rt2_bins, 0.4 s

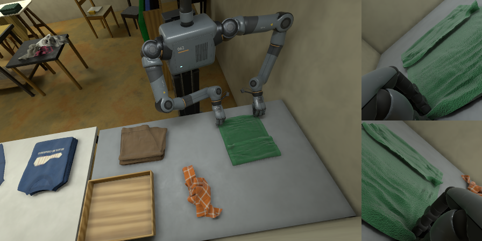R 348 101 19, 9 -1 -100, 99 -13 9, 4, tips 16 33 125, 24 53 125, 6 54 125, -13 54 121. L 378 349 19, 11 0 -99, -99 12 -11, 3, tips 16 -35 125, 24 -55 125, 6 -53 126, -13 -54 121. Base. Camera 896 -261 999, -56 9 -82, 30 95 -10

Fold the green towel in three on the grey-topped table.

0 128 128 129 128 128 128 255 130 142 122 127 120 125 128 124 126 128 124 128 128 128 128 128 128 128 255 129 119 124 127 134 126 128 130 127 128 132 128 128 128 128
